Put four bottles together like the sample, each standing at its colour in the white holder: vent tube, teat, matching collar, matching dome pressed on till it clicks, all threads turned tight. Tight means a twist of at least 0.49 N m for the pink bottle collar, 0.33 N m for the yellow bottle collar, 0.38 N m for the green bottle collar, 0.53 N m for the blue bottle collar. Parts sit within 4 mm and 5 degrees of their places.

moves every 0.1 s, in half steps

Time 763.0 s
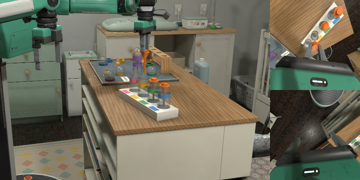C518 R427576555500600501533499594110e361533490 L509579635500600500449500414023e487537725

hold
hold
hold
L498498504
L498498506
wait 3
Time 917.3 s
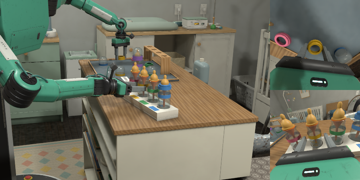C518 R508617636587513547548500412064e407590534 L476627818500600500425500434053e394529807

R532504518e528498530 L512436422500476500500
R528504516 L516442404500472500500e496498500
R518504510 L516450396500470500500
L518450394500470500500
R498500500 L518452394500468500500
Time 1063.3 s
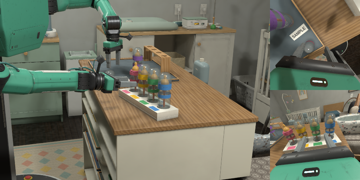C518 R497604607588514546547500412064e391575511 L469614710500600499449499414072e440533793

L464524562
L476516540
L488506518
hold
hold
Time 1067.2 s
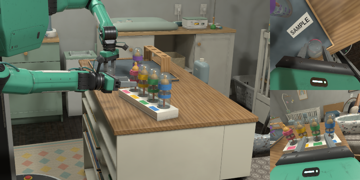C518 R496604607588514546547500411064e391575511 L465626717500600499449499414052e432536797

L524432448500508500500
L536432428500510500500e578482458
L542440416500512500500e590474440
L544444412500514500500
L542446412500514500500
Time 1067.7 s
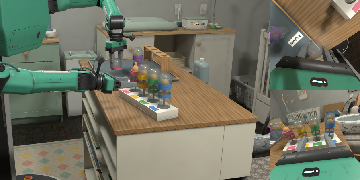C518 R497604607588514546547500411064e391575511 L475610697499600500440499420052e450531786

L542444414500514500500
L544444414500514498500
L544446414500512498500e568468420
L544446412500512500500
L542446412500514500500
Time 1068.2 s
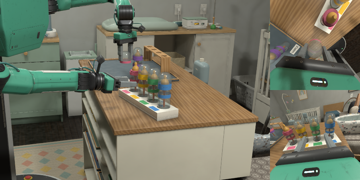C518 R497604607588514546546500411064e391575511 L488596675500600500431500428052e468524767

L542448414498514500500
L542460416498514500500
L540472420500512500500
L530484436500510500500e530488432
L520492456
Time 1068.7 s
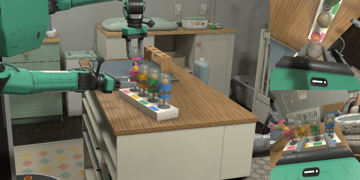C518 R497604607588514546546500411064e391575511 L497589656499600500423500436052e479519747

L510498480498502498500
hold
L498498502
hold
L498500500500500500496
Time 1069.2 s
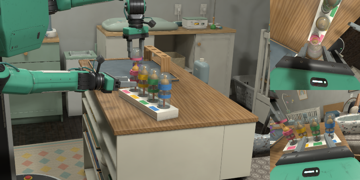C518 R496604607588514546547500411064e391575511 L499589654500600499423500436052e480519744

L498516500500500500509
L498532502
L498546502
L498548502
L496536500
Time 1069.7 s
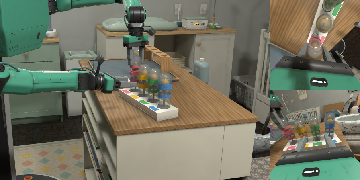C518 R497604607588514546547500411064e391575511 L499599654500600500423500436052e481523744

L496522500
L496512500500500500509
L498508500
L498506500
L498508500
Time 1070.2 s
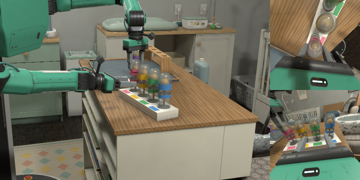C518 R496604607588514546547500411064e391575511 L499602654500600500423500436052e481525743

L498508500
L498508500
hold
hold
hold
L498502500500500500513
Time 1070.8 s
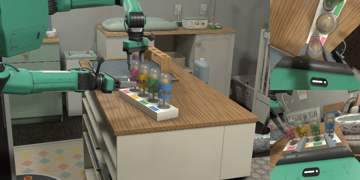C518 R496604607588514546547500411064e391575511 L499603654500600500423499436052e482526743

hold
L498500500
hold
L496494500
L498482500
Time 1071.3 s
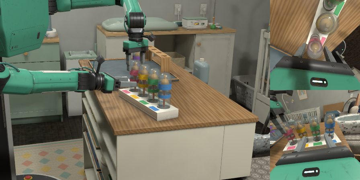C518 R496604607588514546547500411064e391575511 L499603654500600500423499436065e482526743

L498468502
L498452502e498476498
L496446502e496472502
L498452500
L498468500
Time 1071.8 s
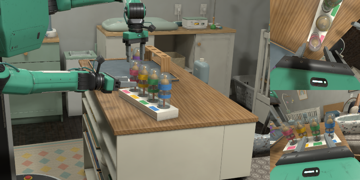C518 R496604607588514546547500411064e391575510 L499594654500600499423499436065e481520744

L498482500
hold
hold
hold
L498498500500500500460
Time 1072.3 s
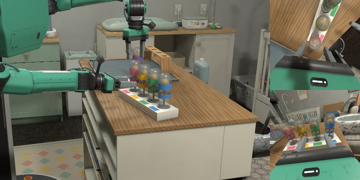C518 R496604607588514546547500411064e391575510 L499591654500600500423499436061e480520744

L498498500500500500460
L498498500500502500460
L498498502500502498472
hold
hold
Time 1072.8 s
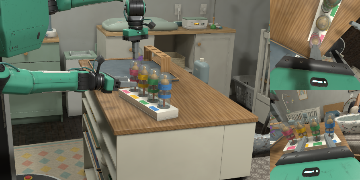C518 R496604607588514546547500411064e391575510 L499591654500600500422500437000e480520745

L498500500
L498504500
L498506500
L498506500
L498506500
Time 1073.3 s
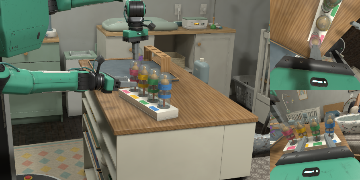C518 R496604607588514546547500411064e391575510 L499592654500600500422500437000e480520744

L498508500
L498510500
L496516500
L498524500
L498530502
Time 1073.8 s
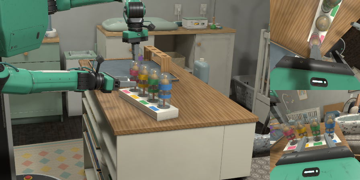C518 R496604607588514546547500412064e391575511 L499593654501600499422500437000e481521744

L498532502
hold
L498524502
L498512502
L498500502
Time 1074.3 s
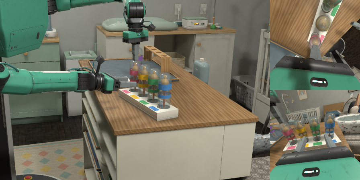C518 R496604607588514546547500412064e392575511 L499593654500600500422500437000e481521744

L498488502
L496482502
hold
L496492500
hold
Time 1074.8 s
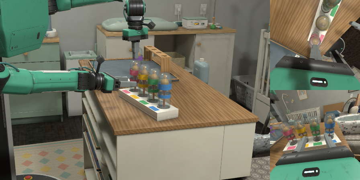C518 R496604607588514546547500411064e392575510 L499591654500600500422500437000e480520744

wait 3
L498500502
hold
L498500502
hold
hold
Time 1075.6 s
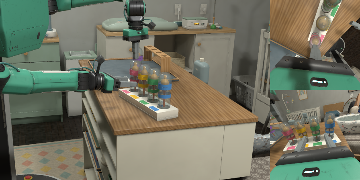C518 R496604607588514546547500411064e391575510 L499591654500600500422500437000e480520745

L498478500500498500540
L494456502500498500540e498478496
L482432508500500500540e492468506
L468420514500500500540e486464518
L448428524500500500524e482472526
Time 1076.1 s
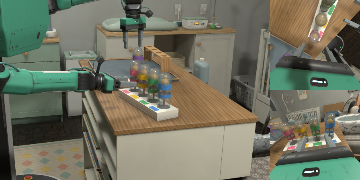C518 R496604607588514546547500412064e391575511 L495577656500600500423500436072e478514747

L436442530e480480532
L444462528e482484528
L462476520
L480490508
L492496502
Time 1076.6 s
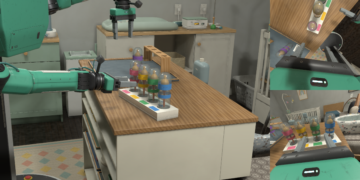C518 R496604607588514546547500411064e391575511 L485570661500600500423500436072e474510754

hold
hold
hold
hold
hold
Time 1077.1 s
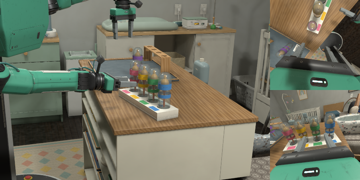C518 R496604607588514546547500411064e391575511 L484570661500600500423500436072e474510754

hold
hold
hold
hold
hold
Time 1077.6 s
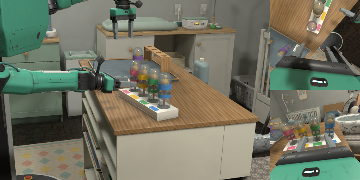C518 R497604607588514546547500411064e391575511 L485570661500600500423500436072e474510754

done
